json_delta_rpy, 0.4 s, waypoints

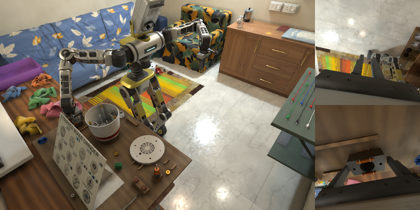R -40 -604 52, -26 -1 -97, 5 -100 0, 109. L 342 303 208, 0 0 -100, 0 -100 0, 23. Base. Camera 951 -807 927, -53 53 -67, 73 68 -3

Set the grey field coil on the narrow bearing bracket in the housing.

{"right": {"position": {"x": 0.1, "y": 0.6, "z": 0.0}, "rotation": {"roll": 0.0, "pitch": 0.3, "yaw": 0.0}, "grip": 0.76}}
